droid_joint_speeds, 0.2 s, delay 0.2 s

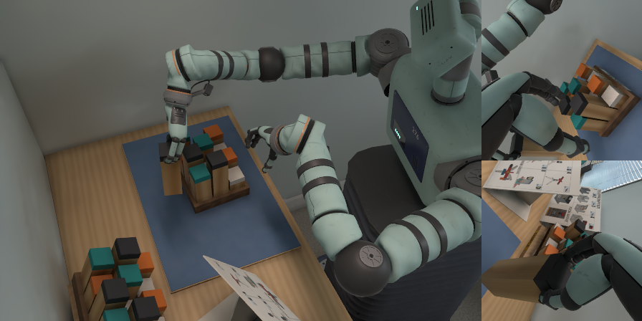R joints 81 32 -28 66 106 -97 -30, 657 -80 290, 39 0 -92, 1 100 0, 39, tips 13 13 105, 17 64 105, 3 64 105. L joints 95 48 -65 118 86 -67 35, 454 -41 275, 33 -4 -94, -22 97 -12, 62, tips 12 -2 105, 18 -77 106, 3 -77 106. Torso joints 214. Base. Camera 641 716 1144, -12 -65 -75, -98 18 1

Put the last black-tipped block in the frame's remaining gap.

[-0.20, 0.53, 0.20, 0.26, 0.74, -0.47, -0.13, 0.70, 0.000, 0.000, 0.000, 0.000, 0.000, 0.000, 0.000, 0.000, 0.000, 0.00, 0.00, 0.00, 0.00, 0.00, 0.00, 0.00, 0.23, 0.000, 0.000, 0.000, 0.000, 0.000, 0.000, 0.000, 0.000, 0.000, 0.000, 0.000, 0.000, 0.00]
